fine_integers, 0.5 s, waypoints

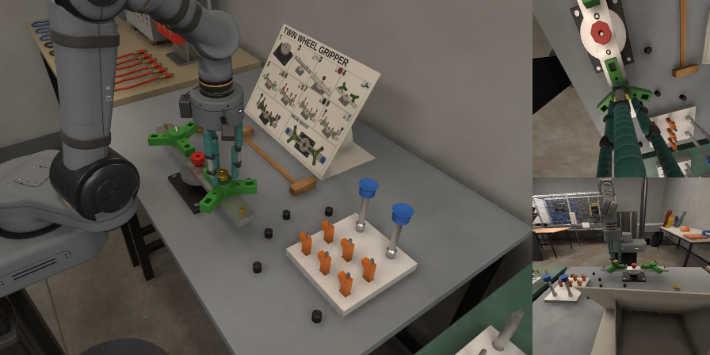R 411 -53 980, -1 3 -100, 90 44 1, 41. Base. Camera 106 -686 1523, 43 65 -63, 83 -56 0
41134,-5342,98042,-16473,-26453,-357,4101,0,0,0

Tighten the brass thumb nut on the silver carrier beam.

41175,-5278,98038,-4730,-30889,-420,1806,-1,0,0
